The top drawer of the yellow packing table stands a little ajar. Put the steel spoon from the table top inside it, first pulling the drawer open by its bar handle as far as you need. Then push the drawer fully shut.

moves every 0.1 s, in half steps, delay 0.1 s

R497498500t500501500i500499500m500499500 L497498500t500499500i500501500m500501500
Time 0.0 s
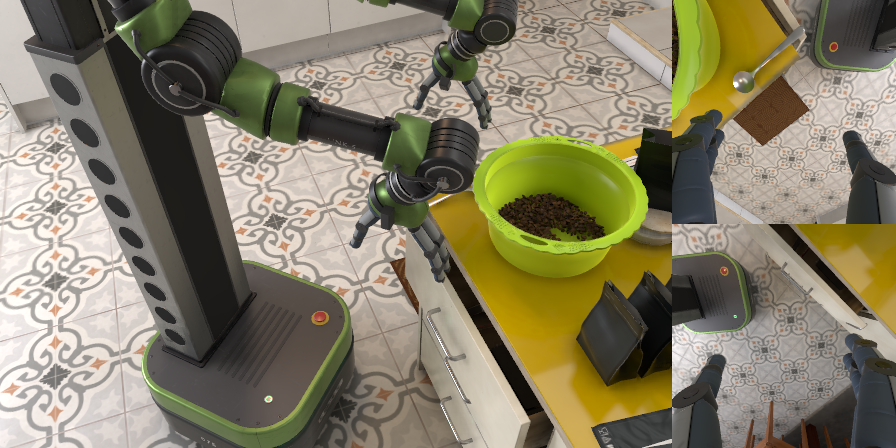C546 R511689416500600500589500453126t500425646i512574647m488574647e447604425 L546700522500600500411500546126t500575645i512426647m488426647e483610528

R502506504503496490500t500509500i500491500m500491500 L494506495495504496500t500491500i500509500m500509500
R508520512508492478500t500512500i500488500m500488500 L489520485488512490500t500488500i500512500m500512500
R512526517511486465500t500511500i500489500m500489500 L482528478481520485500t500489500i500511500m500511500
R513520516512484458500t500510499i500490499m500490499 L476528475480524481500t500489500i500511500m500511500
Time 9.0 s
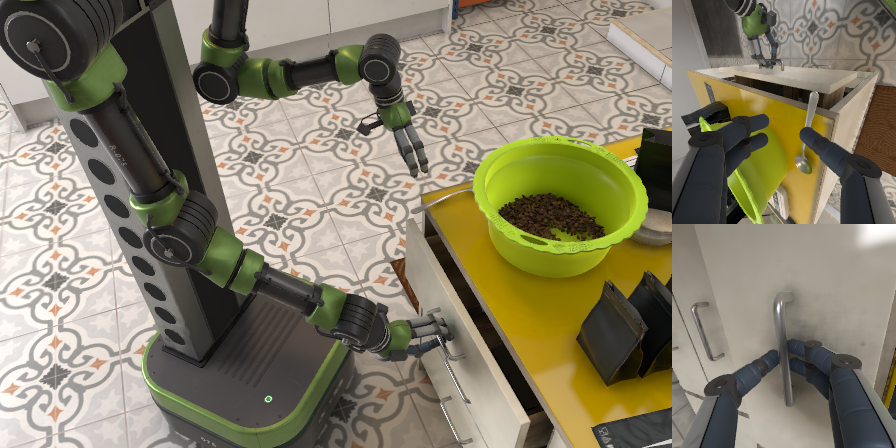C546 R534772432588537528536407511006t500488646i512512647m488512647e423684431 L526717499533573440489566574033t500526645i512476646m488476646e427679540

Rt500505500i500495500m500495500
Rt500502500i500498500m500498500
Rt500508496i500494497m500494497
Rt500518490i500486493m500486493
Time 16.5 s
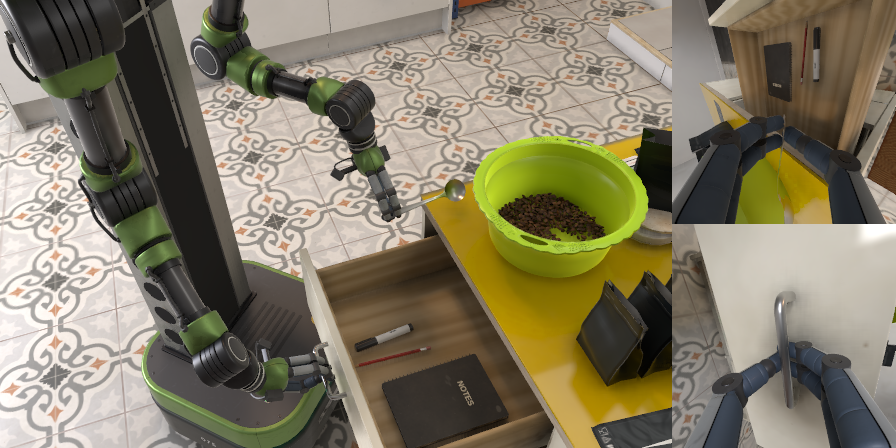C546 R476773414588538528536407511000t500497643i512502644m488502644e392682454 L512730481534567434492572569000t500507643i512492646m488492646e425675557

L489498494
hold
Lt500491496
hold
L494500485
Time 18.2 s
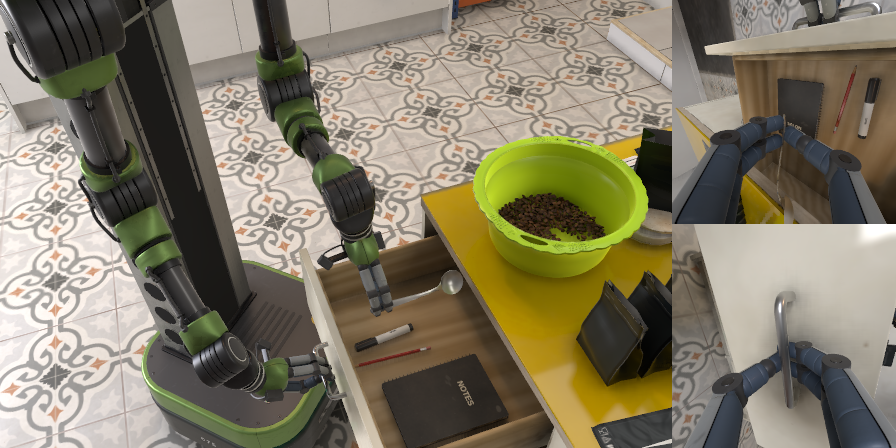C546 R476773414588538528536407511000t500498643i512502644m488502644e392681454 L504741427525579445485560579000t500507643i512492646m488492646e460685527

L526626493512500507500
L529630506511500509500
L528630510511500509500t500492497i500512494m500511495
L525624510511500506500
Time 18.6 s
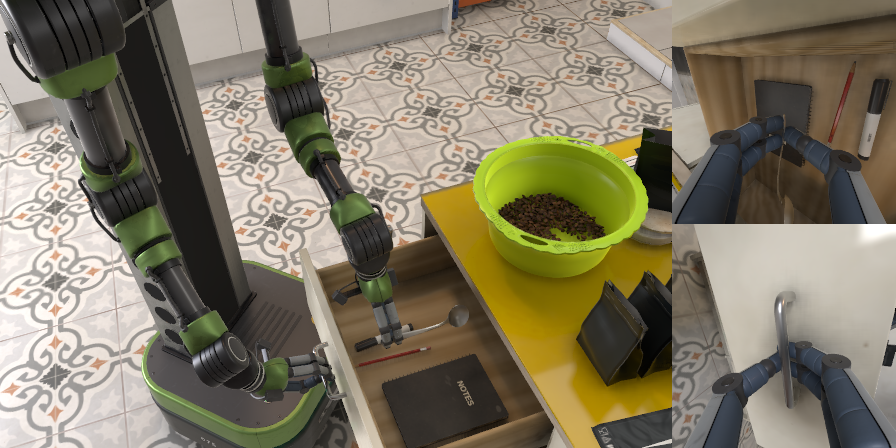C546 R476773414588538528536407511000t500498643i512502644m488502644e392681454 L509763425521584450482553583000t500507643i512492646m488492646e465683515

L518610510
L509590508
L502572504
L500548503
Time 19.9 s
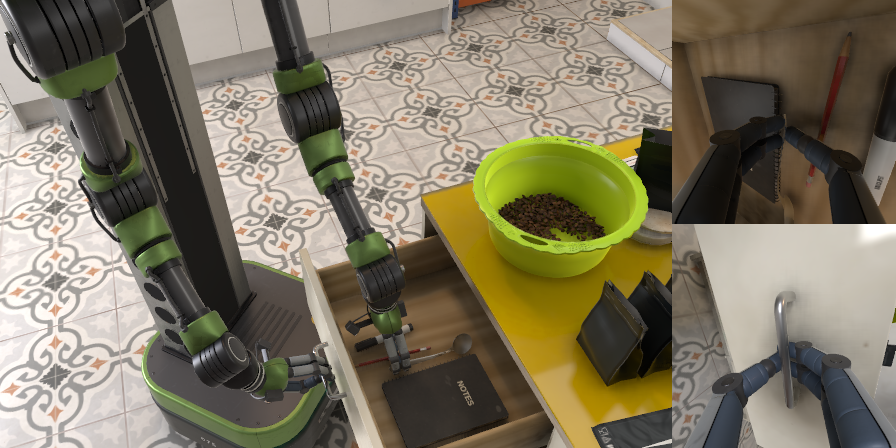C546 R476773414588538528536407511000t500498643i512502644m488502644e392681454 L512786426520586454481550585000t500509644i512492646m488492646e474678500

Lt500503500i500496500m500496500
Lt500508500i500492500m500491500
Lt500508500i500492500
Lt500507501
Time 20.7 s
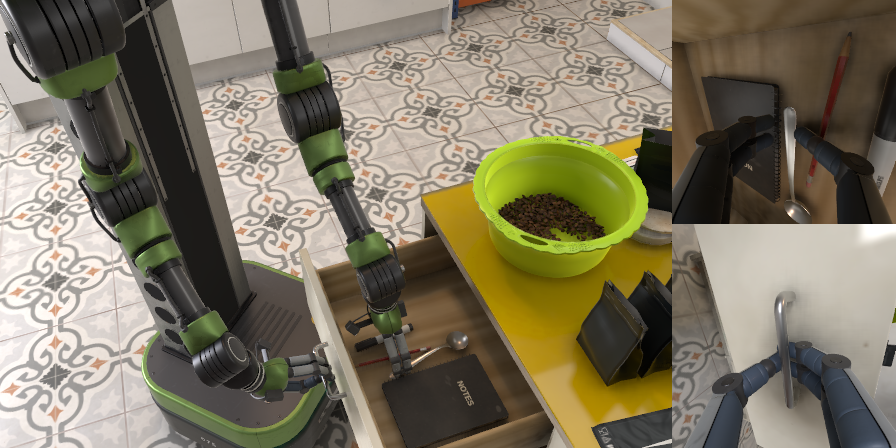C546 R476773414588538528536407511000t500498643i512502644m488502644e392681454 L512786426520586454481550585021t500520645i512481646m488481647e474678500

L498420506498500499500t500508500i500492501m500492500
L498390509496500499500
L500372510493498496500
L500362510489498494500i500499500
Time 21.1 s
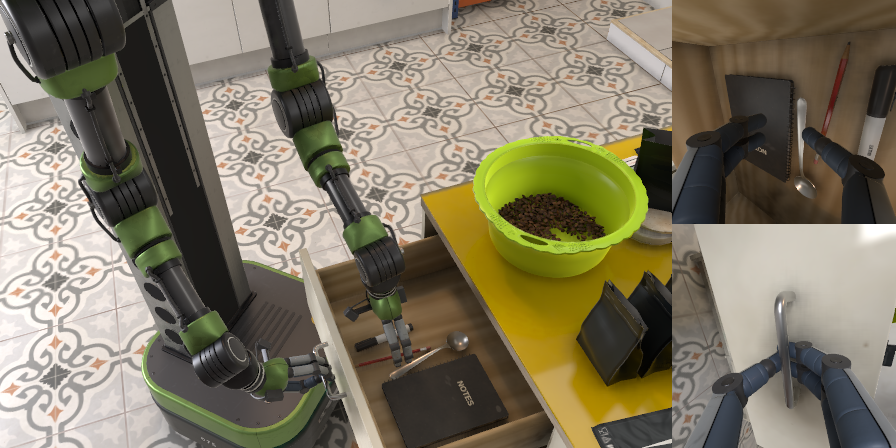C546 R476773414588537528536407511000t500498643i512502644m488502644e392681454 L512773427520586453481551584039t500529645i512473647m488473647e470681508

L499362517488498493500
L496364530486498491500
L491376552486498491500
L486394577486496491500
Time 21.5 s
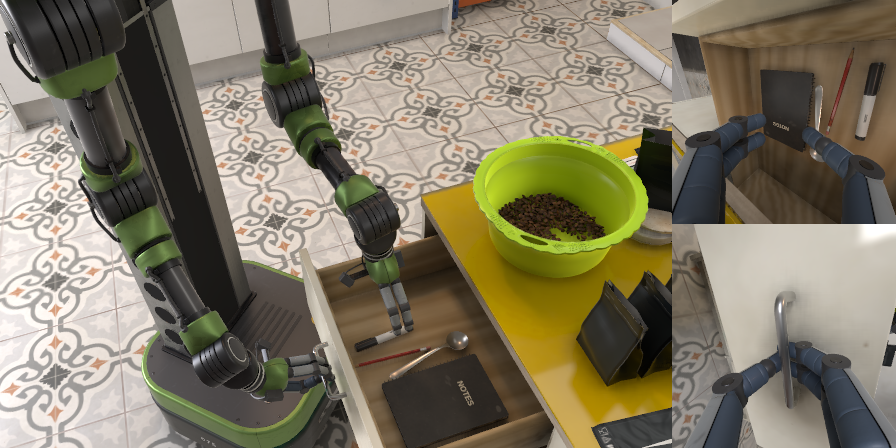C546 R476773414588537528536407511000t500498643i512502644m488502644e392681454 L512750430524582447482557580039t500529645i512472647m488472647e464684521

L481416601486496491500
L479438620486498491500
L478452630485498490500
L476462633485498490500
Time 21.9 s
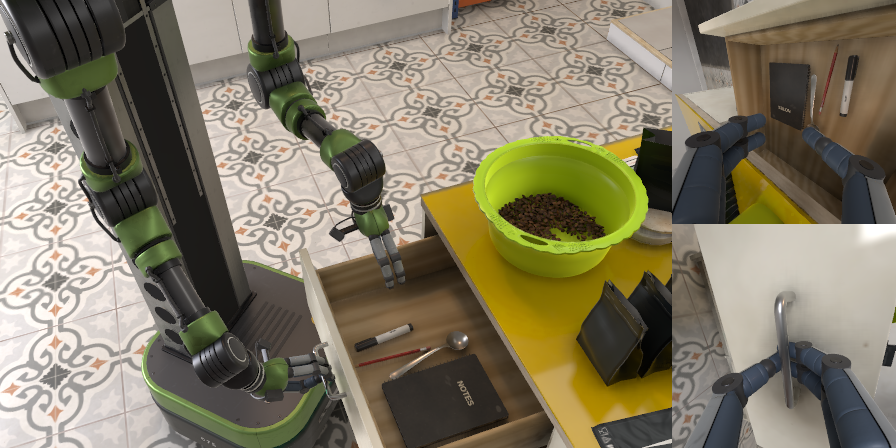C546 R476773414588537528536407511000t500498643i512502644m488502644e392681454 L509736447528576441484564575040t500529645i512472647m488472647e454685539

L476466630488496493500
L476468623492498494500
L481474596
L488484555
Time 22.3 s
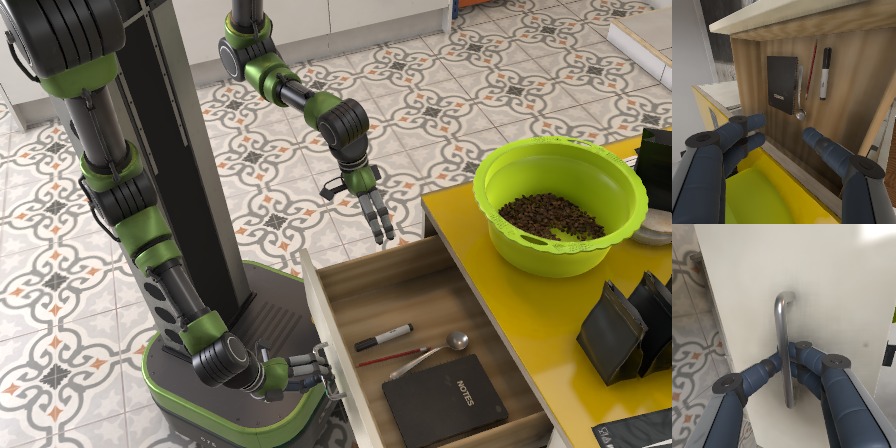C546 R476773414588537528536407511000t500498643i512502644m488502644e392682454 L505730469532571437485569570040t500529645i512472647m488472647e439679558

hold
hold
hold
R512494502
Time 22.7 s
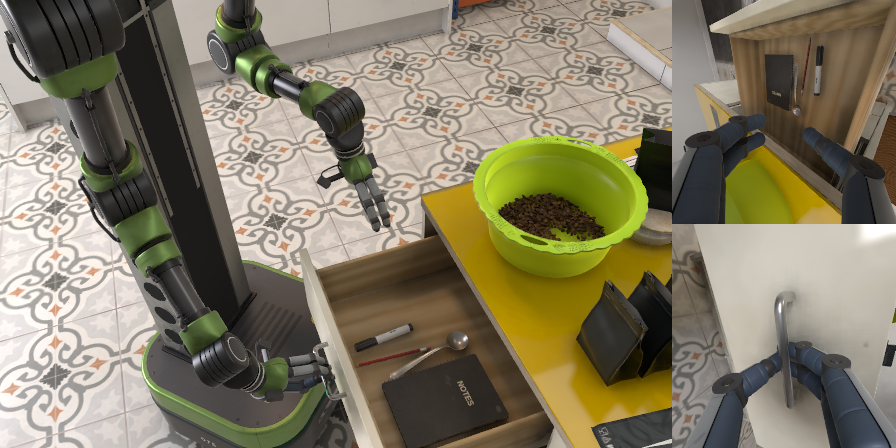C546 R476773414588538528536407511000t500498643i512502644m488502644e392682454 L505729474532570437486570570040t500529645i512472647m488472647e433676562

R535494511
R569494520
R598496529
R620496537
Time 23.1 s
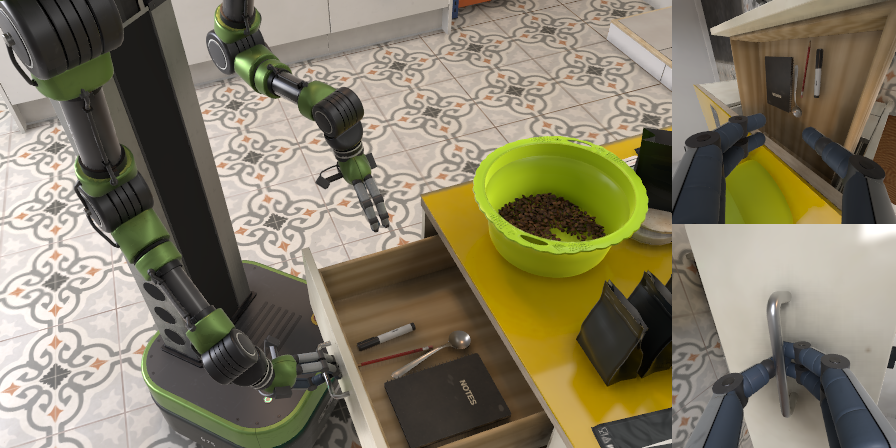C546 R481773416588538528536407511000t500499642i512500644m488500644e391682452 L504729473533570437486570570040t500529645i512472647m488472647e433676562

R635496541
R639494542
R639494542t500522485
R636494542
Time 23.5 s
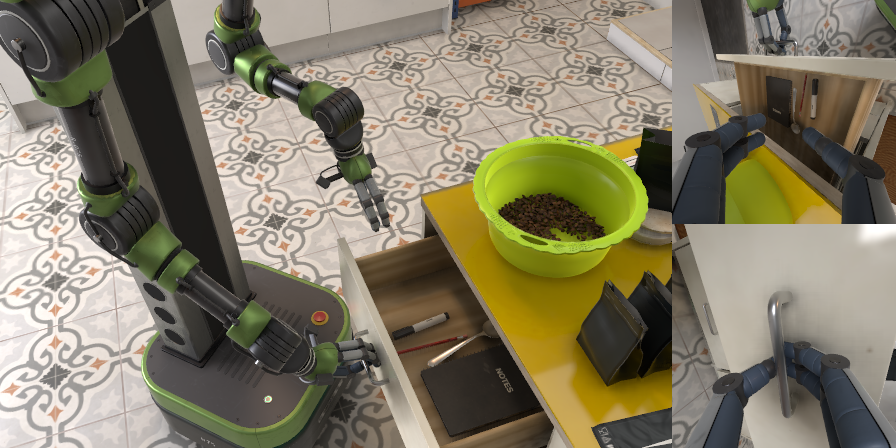C546 R501773422588538528536407511000t500500641i512500643m488500643e395684441 L504729474533570437486570570040t500529645i512472647m488472647e432676562

R635494541
R635494541
R636494542 L499500502
R635494541
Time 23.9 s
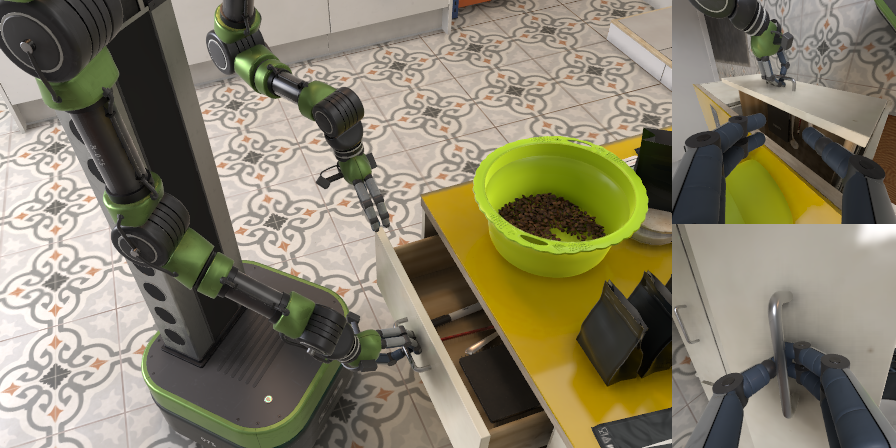C546 R522773428588538528536407511000t500500641i512500643m488500643e409685434 L504729474533570437486570570040t500529645i512472647m488472647e433676562

R632492541
R617492537
R603492533t500521486
R584492528
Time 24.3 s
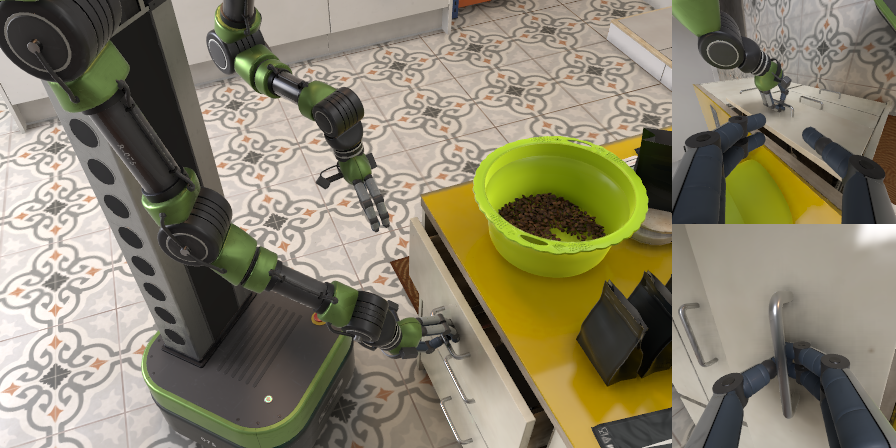C546 R539773434588538528536407511000t500500641i512499643m488500643e429682431 L504729474533570437486570570040t500529645i512472647m488472647e433676562

R569492523
R547492515
R531492510
Rt500520487i500484491m500484491
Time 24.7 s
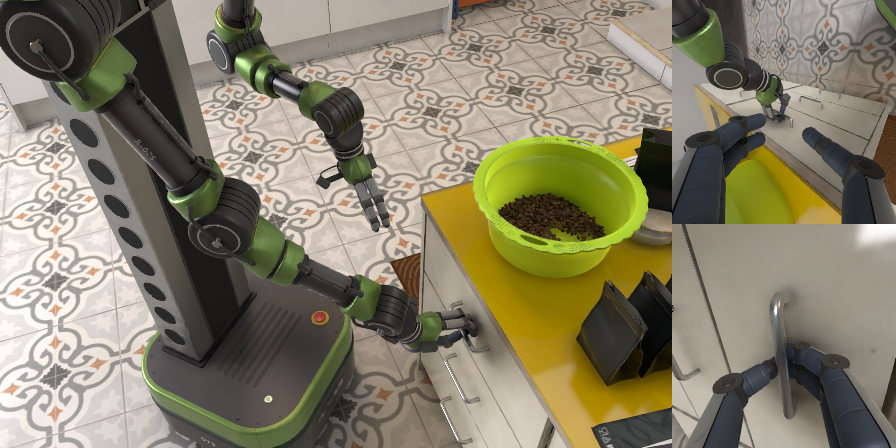C546 R549773437588538528537408511000t500501640i512499643m488499643e442678431 L504729474533570437486570570040t500529645i512472647m488472647e433676562

hold
hold
R506490502t500520488i500485491m500485491
R491490498t500509495i500495496m500494496
R487490497t500488503i500514502m500514502
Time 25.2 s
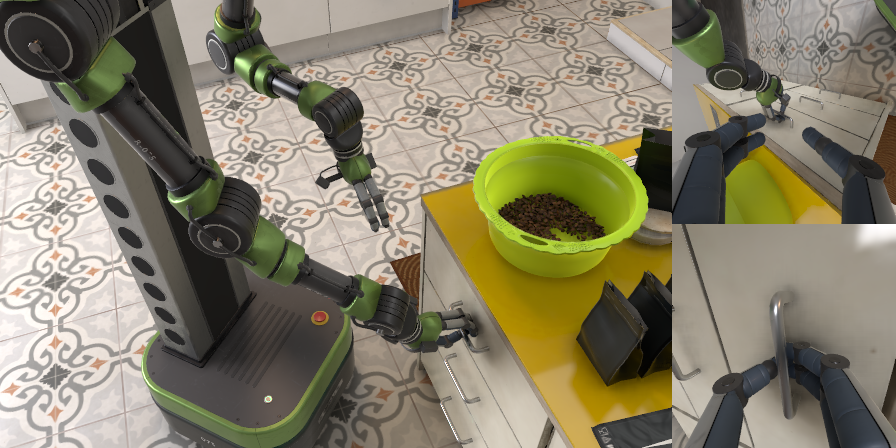C546 R549773437588538528537408511000t500501640i512499643m488499643e442678430 L504729474533570437486570570040t500529645i512472647m488472647e433676562

R487494497t500473504i500522503m500524503
R487496497t500470504i500521503 L497498500498500499500
R484496494t500489504i500510504m500510504 L496498499
R468490489t500495501i500513503m500512503
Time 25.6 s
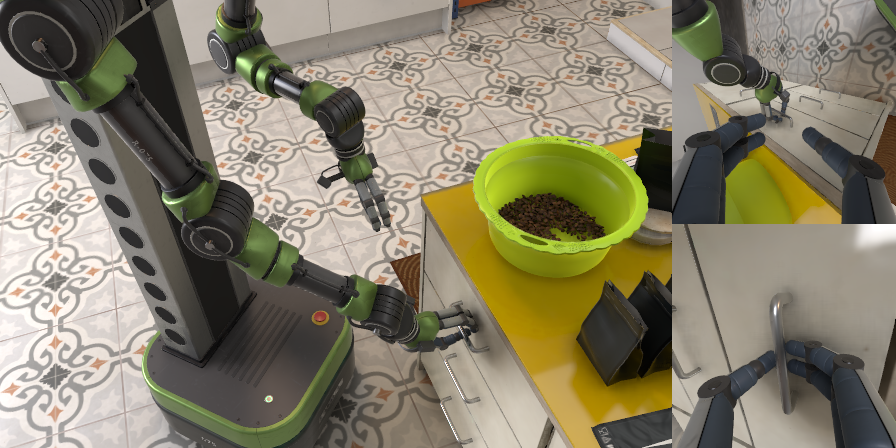C546 R547772437588538528536407511017t500480644i512513644m488514644e438679431 L505729474533570437486570570040t500529645i512472647m488472647e433676562

R446482484t500492500i500520501m500519501
R415476477t500489500i500516500m500516500
R398468470i500509500m500509500
R392466468t500496500i500502500m500502500
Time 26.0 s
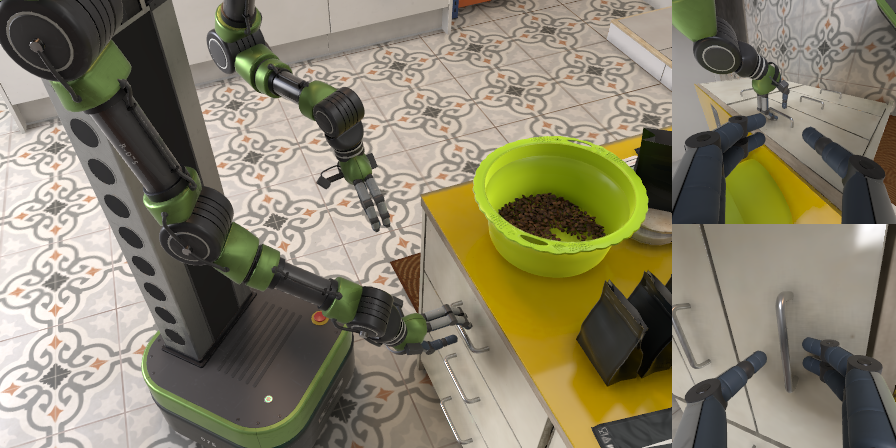C546 R540770434588538528536407511044t500470646i512531647m488531647e427683431 L505729474533570436486570570040t500529645i512472647m488472647e432676562

R402468471
R434478482
hold
hold
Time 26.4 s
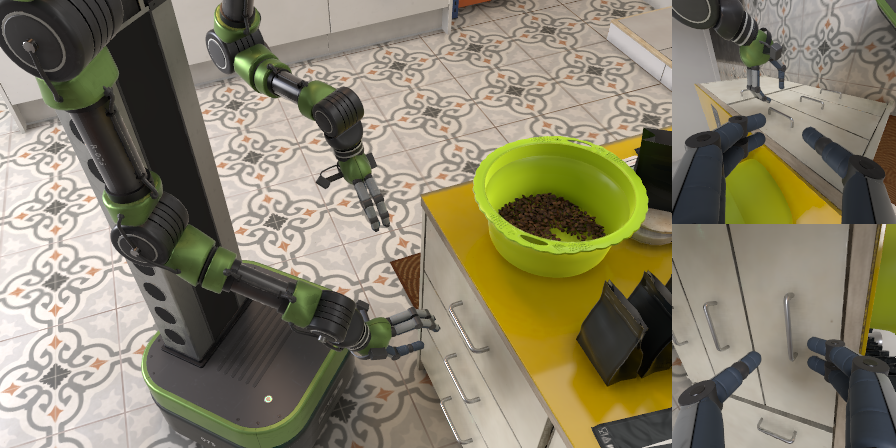C546 R523765429588538528536407511050t500466646i512534647m488533647e408685434 L504729474533570436486570570040t500529645i512472647m488472647e432676562

hold
hold
hold
hold
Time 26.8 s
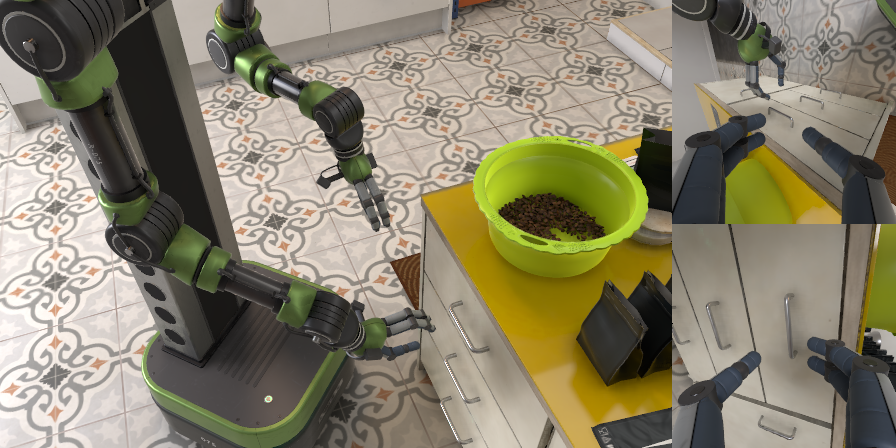C546 R522765429588538528536407511050t500466646i512534647m488533647e406685434 L504729474533570437486570570040t500529645i512472647m488472647e432676562

hold
hold
hold
hold
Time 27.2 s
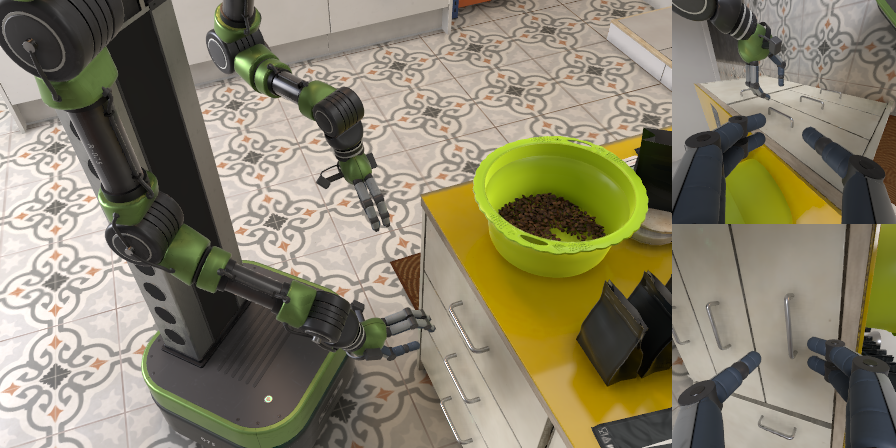C546 R522765429588537528536407511050t500466646i512534647m488533647e406685434 L504729474533570437486570570040t500529645i512472647m488472647e432676562

hold
hold
hold
hold
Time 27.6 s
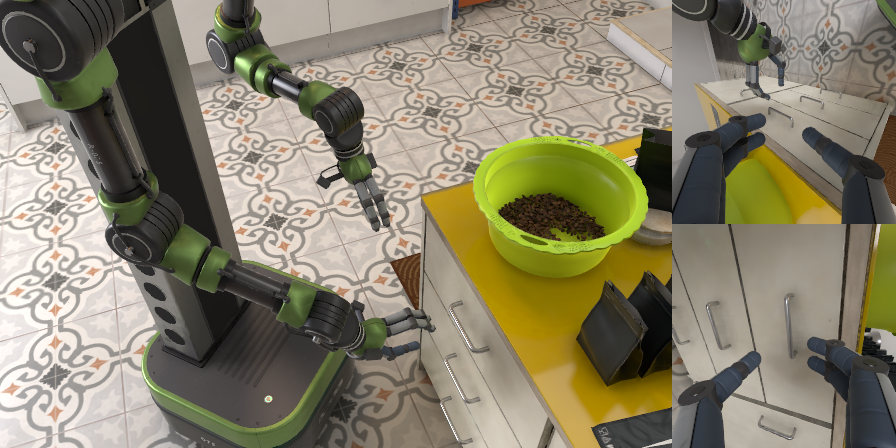C546 R522765429588537528536407511050t500466646i512534647m488533647e406685434 L504729474533570437486570570040t500529645i512472647m488472647e432676562

done
